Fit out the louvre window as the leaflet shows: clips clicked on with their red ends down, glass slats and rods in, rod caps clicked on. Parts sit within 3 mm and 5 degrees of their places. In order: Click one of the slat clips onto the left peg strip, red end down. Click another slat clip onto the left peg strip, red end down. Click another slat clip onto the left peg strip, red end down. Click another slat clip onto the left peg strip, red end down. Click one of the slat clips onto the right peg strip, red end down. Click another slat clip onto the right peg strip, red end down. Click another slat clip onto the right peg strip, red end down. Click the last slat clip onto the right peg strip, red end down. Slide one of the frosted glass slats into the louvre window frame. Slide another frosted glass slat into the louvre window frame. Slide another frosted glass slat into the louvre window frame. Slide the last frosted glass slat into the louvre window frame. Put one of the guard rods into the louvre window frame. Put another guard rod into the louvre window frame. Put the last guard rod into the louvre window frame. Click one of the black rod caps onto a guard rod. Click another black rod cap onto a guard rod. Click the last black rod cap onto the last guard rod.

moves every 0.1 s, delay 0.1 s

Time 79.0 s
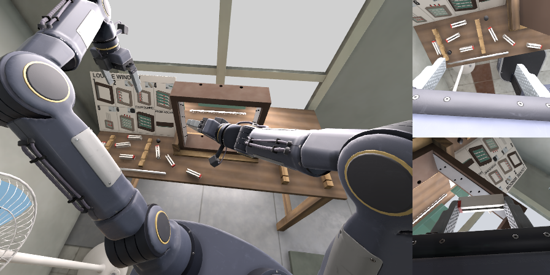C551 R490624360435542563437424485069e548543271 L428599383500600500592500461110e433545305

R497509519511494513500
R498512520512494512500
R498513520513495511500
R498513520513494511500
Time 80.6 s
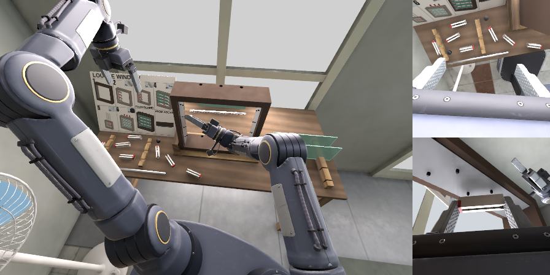C551 R481638386414469541492429430069e546597313 L428599383500600500592500461110e433545304

R498499499
R495500500
R494500500
R493499500e492502499
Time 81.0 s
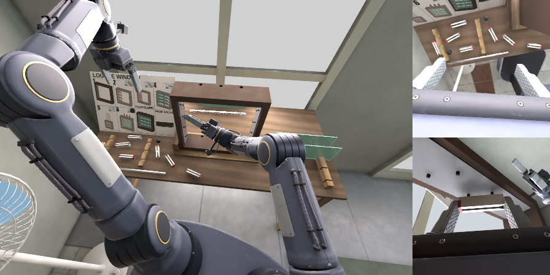C551 R479639386414469541492429430069e546597313 L428599383500600500592500461110e433545304

R491498500
R489498500
R486498501500500499500
R485498501
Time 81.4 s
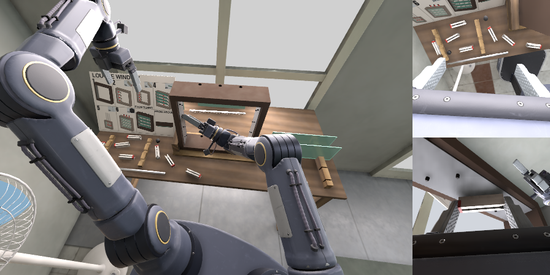C551 R477638387414469541492429430069e543598313 L428599383500600500592500461110e432545304

R485498501
hold
R494499500
R499499499
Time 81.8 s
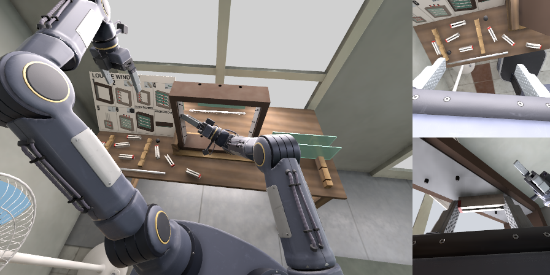C551 R476638387414469541492430429069e542598313 L428599383500600500592500461110e432545305

R501499498
R503499498
R503499498
hold
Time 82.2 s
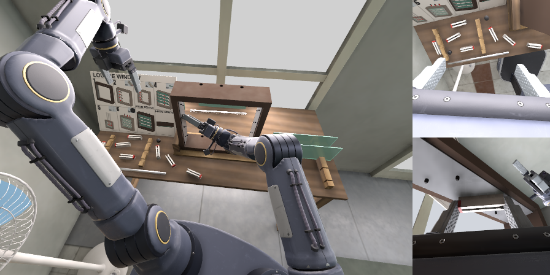C551 R478638387414469541491430430069e544598312 L428599383500600500592500461110e433545304

hold
R501500498
R499500498500500500512
R499500498
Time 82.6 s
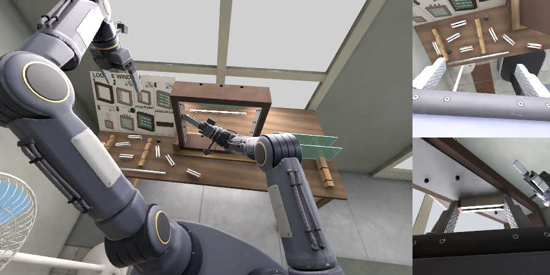C551 R477638387414469541491430430069e544598312 L429599383500600500592500461110e433545304

hold
hold
R500498499
hold
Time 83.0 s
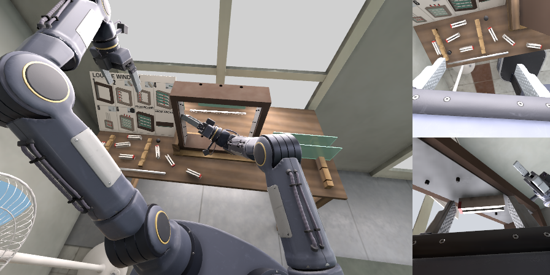C551 R477639386414470541491429430081e543598312 L428599383500600500592500461110e433545304

hold
hold
R510501496
R518502494
R517503494498502498500
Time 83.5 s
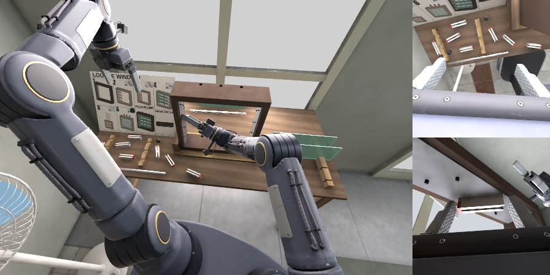C551 R478639386414470541491429430081e544597312 L429599383500600500592500461110e433545304

R511504495495503495500
R508507493493505491500
R506511489491507489500
R503515485490507489500
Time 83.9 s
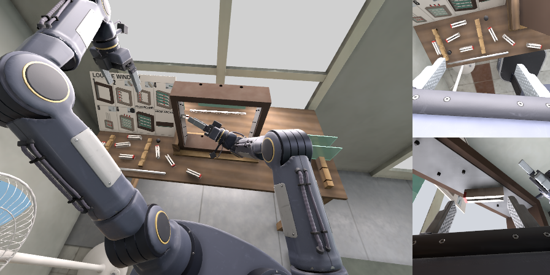C551 R484641384414479547482426435081e547591311 L428599383500600500592500461110e433545304

R500518482490507488504
R496519480489508488500e485477488
R494520479488508489500e482479487
R493520480488507489500
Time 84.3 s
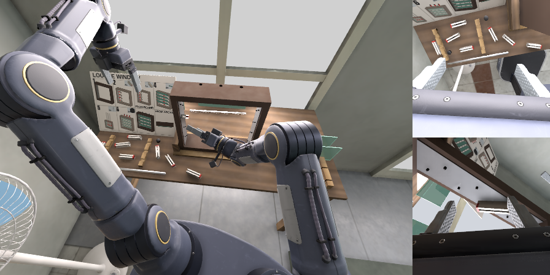C551 R484650377419503558462421451081e543579306 L428599383500600500592500461110e433545304

R493519483488507488500
R495514488488506488500
R498510492488505488500
R501507495488505488500
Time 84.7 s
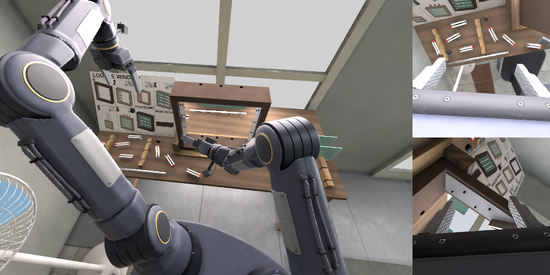C551 R481658370428528564444422471085e536571300 L428599383500600500592500461110e433545304

R503503498488505488500
R504501497488505487500
R505500496489506486500
R505500493490506485500
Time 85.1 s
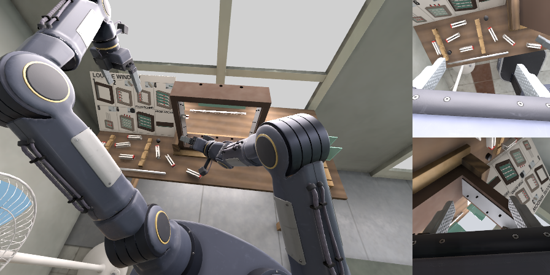C551 R482660369440552561429430489085e534564294 L429599383500600500592500461110e433545304

R504501489491506486500
R503502484491507486500
R502503480492508485500
R501504478493508485500
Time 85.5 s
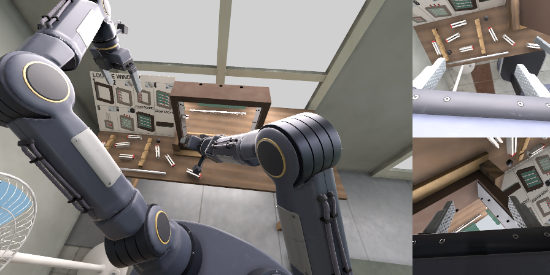C551 R483661364460571557415447506085e532558287 L429599383500600500592500461110e433545304

R500505475493509485500
R501507475493509486500e476499484
R500509474493509486500e477502487
R501512474494510486500e475506489
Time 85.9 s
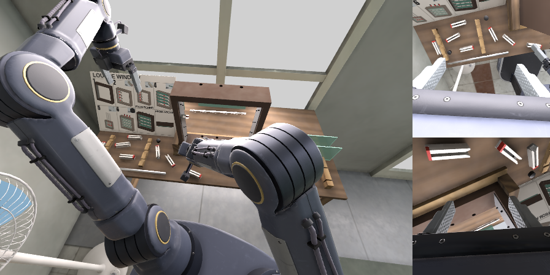C551 R484664355484584552408469522085e521556279 L429599383500600500592500461110e433545305

R501514475494510486500e475510492
R501516480495508488500
R502517485495506490500
R503518491496505492500
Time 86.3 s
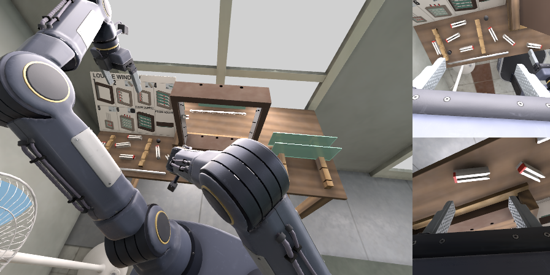C551 R484670345508589545408490537085e510560275 L429599383500600500592500461110e433545305

R502516496497504495500
R502510498
R501503499500501499500
hold
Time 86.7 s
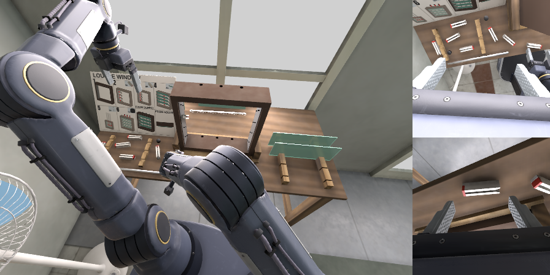C551 R485677342519590540410500543085e505565277 L429599383500600500592500461110e433545304

R500498499500500500500
hold
R500500499
R501507502500499500500
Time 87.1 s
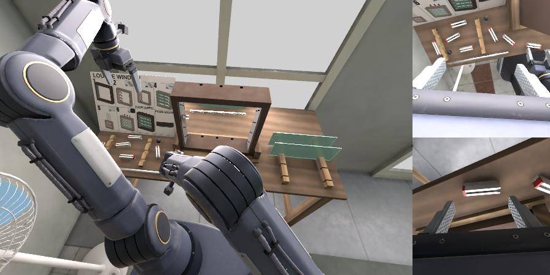C551 R485677343519590540410500543085e505566277 L429599383500600500592500461110e433545304

R502515504
R503520505
R503520504
R502515502
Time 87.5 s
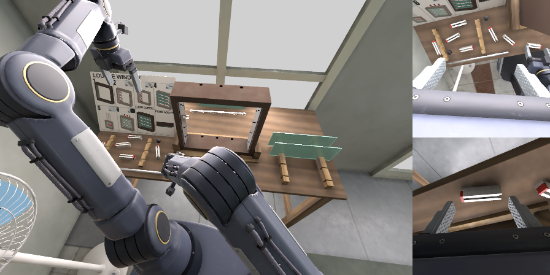C551 R485683344519590539410500543085e503570280 L429599383500600500592500461110e433545304

R502510501
R501504500
hold
hold
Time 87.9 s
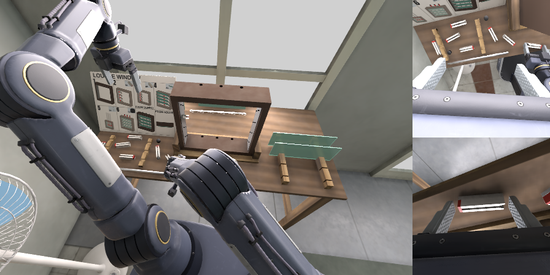C551 R486688345519590540410500543085e502574281 L429599383500600500592500461110e433545304

R500499498500500500460
R500499499500500501460
R501499499500500501460
R501499499500500500460
R500499499500500500490
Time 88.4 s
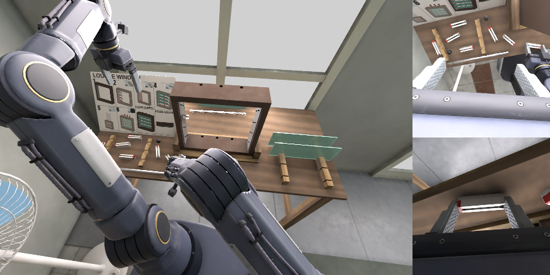C551 R486688345518590539410500543069e502573281 L429599383500600500592500461110e433545304

R500500499500500500490
R501500499500500500490
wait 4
R501493499
R500484499501499501500
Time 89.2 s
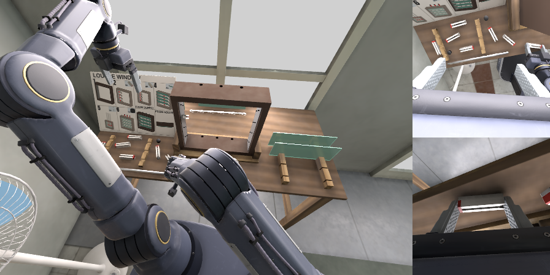C551 R486688345518590539410500543069e502573281 L429599383500600500592500461110e433545305

R497474498504496506500
R495468497507493510500
R495467498509492513500
R495470499509491514500
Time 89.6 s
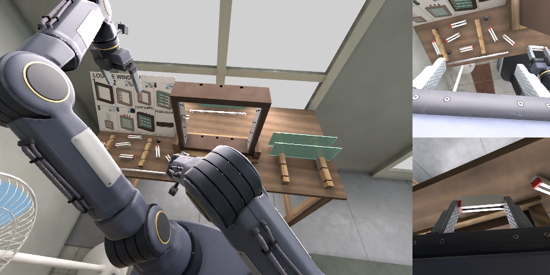C551 R485678345509589545408490537069e506565276 L429599383500600500592500461110e433545304

R495473499509491514500
R496475500509492514500
R497477502509492514500
R497477503509492514500
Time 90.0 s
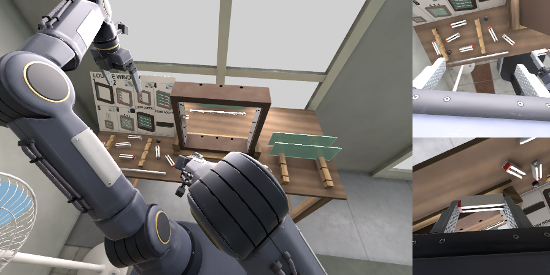C551 R483667345487582555408469524069e508556267 L429599383500600500592500461110e433545305

R498475505510492515500
R500475508510493515500e497501496
R502475514510493514500e502502505
R504475519510493514500e508502515
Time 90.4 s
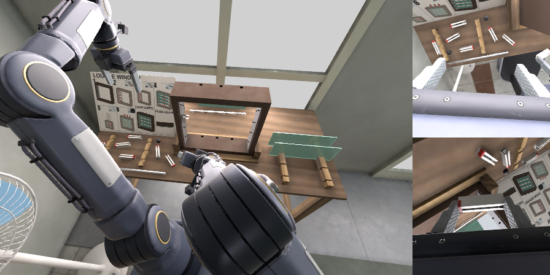C551 R482655348461566564417445505069e507554263 L429599383500600500592500461110e433545305

R506474523510494514500e513503522
R508474527511494514500e515506527
R507476529512493514500e516510530
R507476530512492513500e517513532
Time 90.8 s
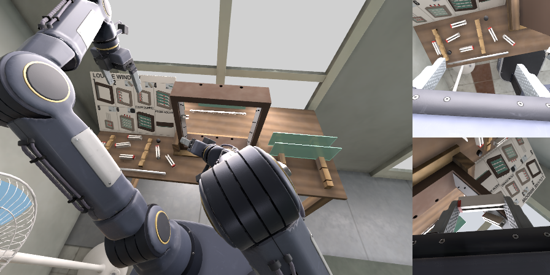C551 R484645358442546568430430488069e512555271 L429599383500600500592500461110e433545305

R506477528512492512500e517514531
R505479527512492512500e518517532
R504480524512491512500e517519531
R503482521512491512500e515521528
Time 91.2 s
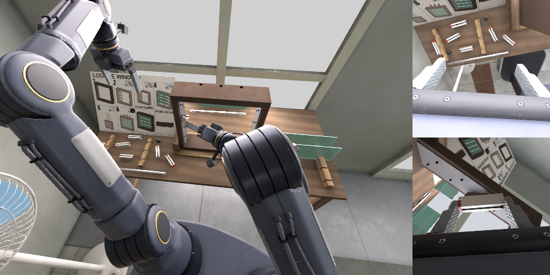C551 R486635372428521566447422467069e520561285 L429599383500600500592500461110e433545304

R500482520512491512500
R498484517511491512500
R496485515511491512500
R495487512511492512500
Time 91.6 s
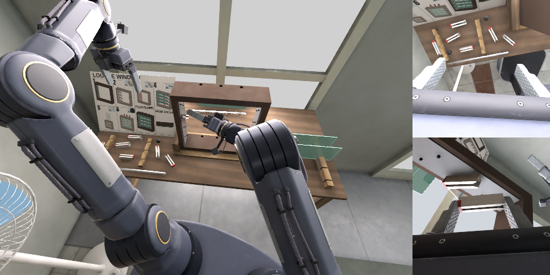C551 R486627381417496556467422447069e526571296 L429599383500600500592500461110e433545304

R493489508510493511500
R492491505508494510500
R493494502506496507500
R494496500504497505500
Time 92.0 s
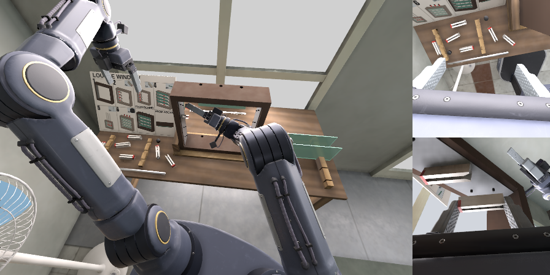C551 R483623385414475544487427433069e530582304 L428599383500600500592500461110e433545304

hold
R499498499
hold
hold
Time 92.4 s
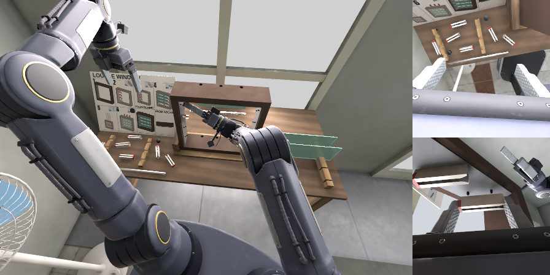C551 R481622386414470541492429430069e531585305 L428599383500600500592500461110e433545304

R498500500501500500500
R496500501
R494500500501499500500
R493499499
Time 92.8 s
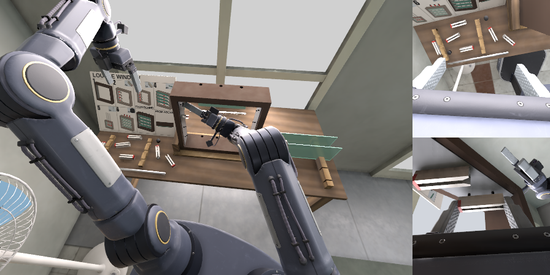C551 R480622386414469541492430429069e530586306 L429599383500600500592500461110e433545304

R492498500500500500500
R489498501e491503498
R486498501
R485498501
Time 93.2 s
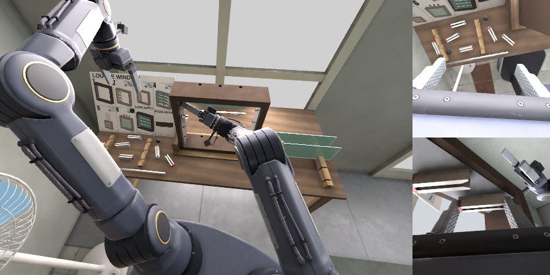C551 R477622387414469540492430429069e528587306 L428599383500600500592500461110e432545305

R485498501
hold
R492499500
R499499499
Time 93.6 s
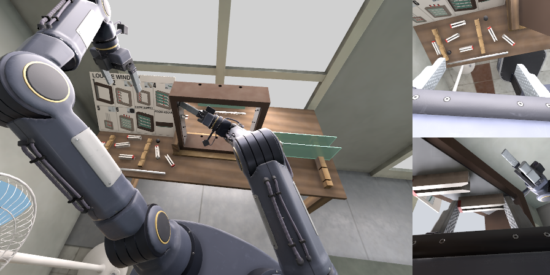C551 R476622387414469540492430429069e527587306 L428599383500600500592500461110e432545305

R501499498
R503500498
R503500498
hold
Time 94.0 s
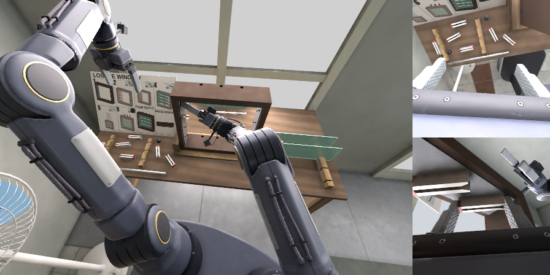C551 R478622387414469540492430429069e529587305 L428599383500600500592500461110e433545304

hold
R501500498
R499500498500500500512
R498500498
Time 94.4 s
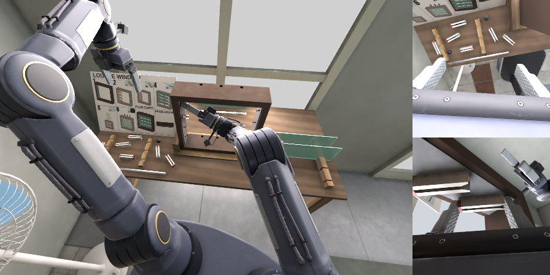C551 R477622387414469540492430429069e529587306 L429599383500600500592500461110e433545304

hold
hold
R500499499
hold
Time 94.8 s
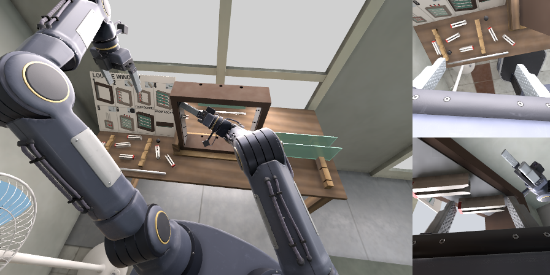C551 R477623387414469540492430429081e528587305 L428599383500600500592500461110e433545304

hold
hold
R510500496 L501498492503503499460
R519502492 L502499484507506498460
R519503485500504498500 L503505477510508498460
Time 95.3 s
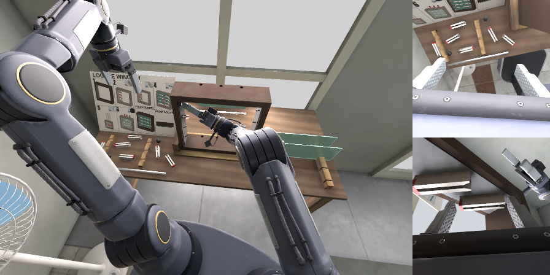C551 R480623386414469540492430429081e529586305 L429599380501600503591500458110e433544302

R512503478499508496500 L503515473513508497500
R503503467498511495500e486470480 L503522470515509497460
R499502459498514495500e481468474 L504524469515509499460
R503501455497514493500e485465470 L506526471515509500463
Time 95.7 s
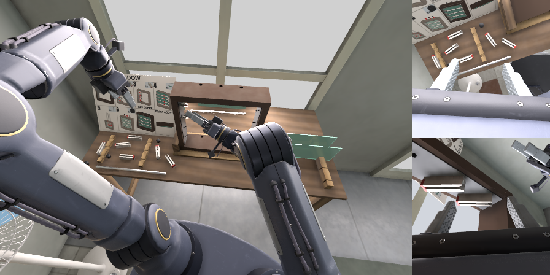C551 R484625375418475552478429433081e528577301 L430607369507597522584506447061e435537282

R510500454496511490500e491464468 L508528472516510500500
R523499460496506487500e500466470 L509528474515510501500
R535498468497502485500e508470475 L510528477515510502500
R543497475497499484500e515474479 L513529482514511502500
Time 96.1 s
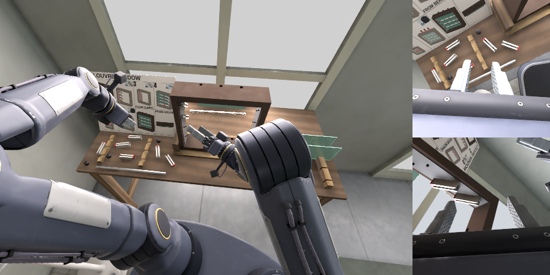C551 R489625359424489564460430441081e524562288 L433618360510591540577519439032e441535265

R546497480497496484500e518477483 L516528488513512503500
R549496484498495483500e520481485 L519528497512513503500
R550495486498494483500e520483486 L519526504509514503500
R549496487498494484500e519486488 L514523510504513503500
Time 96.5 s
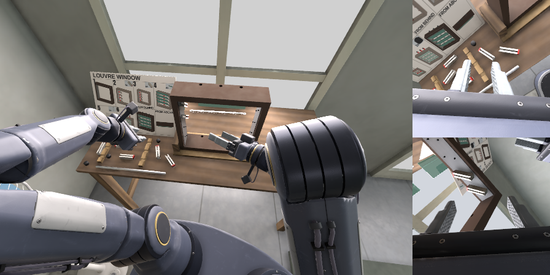C551 R511623349421513560445441441081e531551280 L440632355517581557562536430032e438536260

R549495487498494484500e517488489 L507521514500513503500
R550493487498495483500e515489488 L499520516497514502500
R551493487498495483500e514490489 L490519516495514501500
R552492487499495483500e513492490 L481521513493515500500
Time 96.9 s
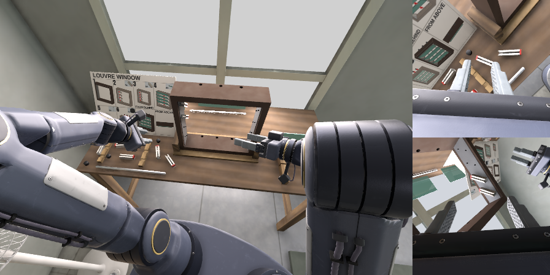C551 R532621343422534553437454438081e538545274 L442642362526582551545536419032e434537275

R550491486498496484500e510494491 L473521510492515499500
R550490484498497484500e508493490 L467522508491515498500
R549488483498497484500e507494490 L463522505490514497500
R549487482497498483500e505494490 L461523502489514497500
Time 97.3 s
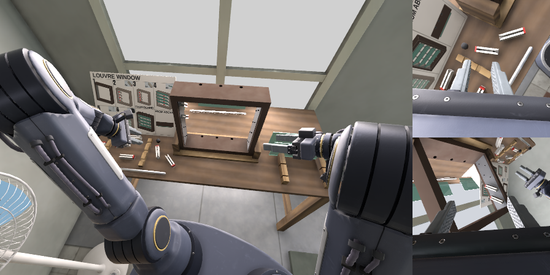C551 R550618337429551548432466435081e543542269 L431651366536587535529526408032e436541300

R548486480497499483500e502495490 L460524501489514496500
R547484478497500484500e501495490 L460526500490514495500
R546484477496501484500e500496491 L462528499491513496500
R546482476495501484500e499497493 L469527498493512496500
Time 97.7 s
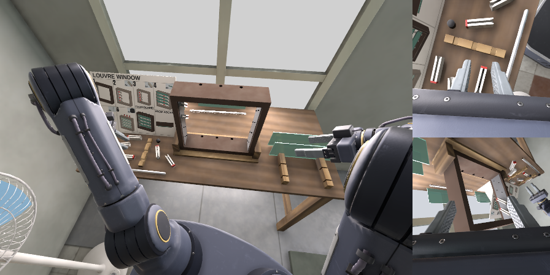C551 R573611327445571544426482436081e545539264 L411663367547588508506506400032e431558323

R544481475495502485500 L478525498495510496500
R541480475495502485500 L487523498497507497500
R537480476494502486500 L495519498499505498500
R529482480495502488500 L499511499
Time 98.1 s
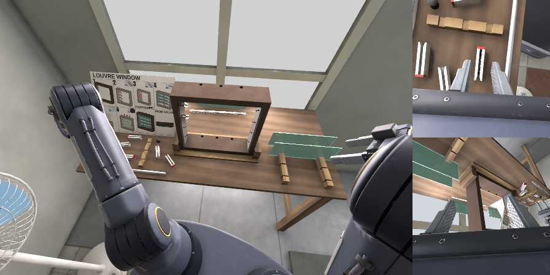C551 R591603317463584540422494438081e544538261 L403675367553585495492499400032e422575333

R521485486496502491500
R512490492497501494500
hold
hold
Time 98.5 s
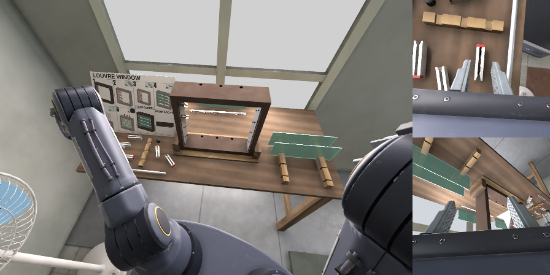C551 R599598312473590536420500440081e543538260 L402677367553585495491499400032e421578334

hold
hold
hold
R501500498
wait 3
L502507499501500500500
L505515500
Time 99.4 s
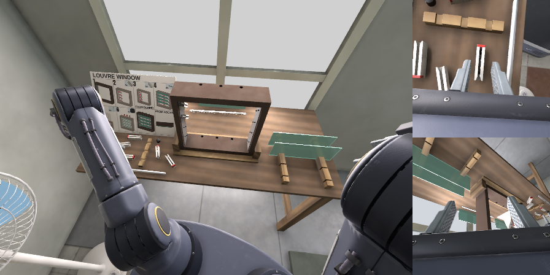C551 R599598312474590535420500440081e543538260 L402677367553585495491499400032e421578334

L506520500
L506520499
L505515498
L504509499
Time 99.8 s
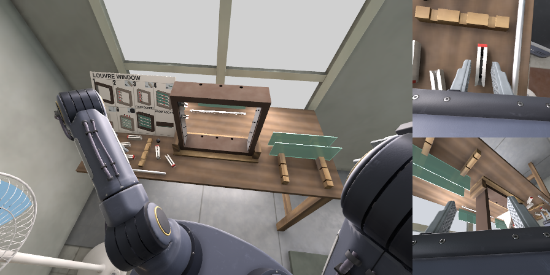C551 R599598312474590535420500440081e543538260 L404685367553585495491500400032e420582336

L502504499
hold
hold
L500498499500501500469
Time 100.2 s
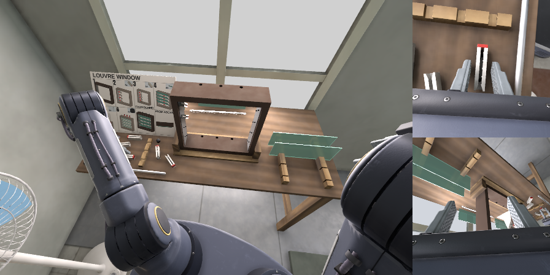C551 R599598312474590535420500440081e543538260 L405688367553585495491500400032e420584337

hold
hold
L501499499
hold
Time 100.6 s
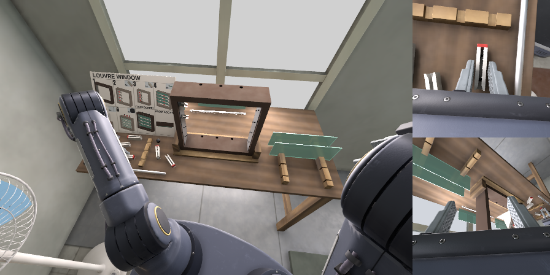C551 R599598312474590535420500440081e543538260 L405687367553585495490500400016e420584337

hold
hold
hold
L500493499
L501484499501499501500
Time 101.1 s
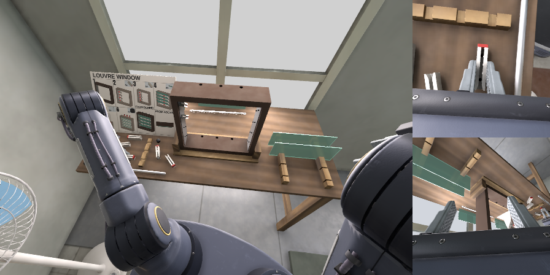C551 R599598312474590535420500440081e543538260 L405687367553585495490500400015e420584337

L504470499502498505500e515470492
R501500498 L509459497502497510500e526456487
L516456495502497513500
L522457494502496515500
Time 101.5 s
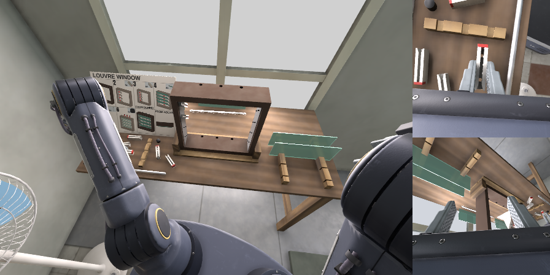C551 R599598312474590535420500440081e543538260 L408674367544590499494502400015e426571333

L527461493502496516500
L530464493502496516500
L531467493502496515500
L531470493502496514500
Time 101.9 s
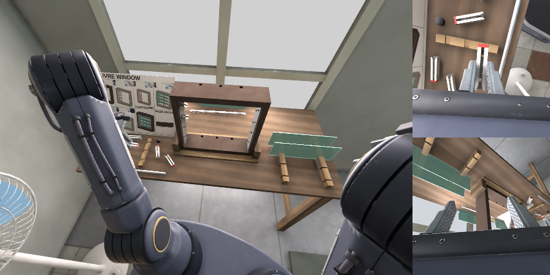C551 R599598312474590535420500440081e542538261 L420657364521598505499505400015e441549317

L530474494503497513500
L528479494503497512500e513484468
L527483494502497511500
L528484495503497511500
